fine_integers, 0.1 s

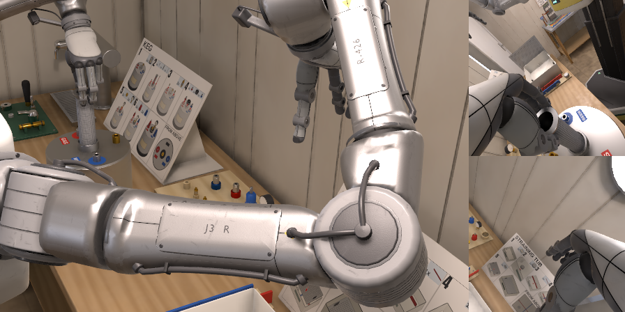R 499 -332 539, 0 0 -100, 100 0 0, 104, tips 9 -10 133, 25 112 135, 7 113 135, -11 113 131. L 565 359 338, 0 -4 -100, 34 94 -4, 32, tips 15 -26 134, 26 -74 135, 7 -74 135, -11 -46 62. Base. Camera -278 -866 980, 65 59 -48, 68 -73 3
49914,-33168,53865,-22198,-22201,19,10370,876,-995,13308,2491,11223,13492,654,11268,13535,-1139,11307,13135,56518,35867,33766,5429,30858,-676,3196,1453,-2594,13396,2584,-7438,13539,707,-7384,13514,-1067,-4610,6222,0,0,0

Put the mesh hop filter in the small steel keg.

49936,-33157,53852,-22205,-22206,6,10370,877,-993,13308,2491,11221,13493,655,11266,13535,-1140,11305,13136,56545,35912,31891,5427,30845,-653,1695,1359,-3222,13286,2512,-7172,13416,696,-6925,13353,-1065,-4617,6224,4,-7,2
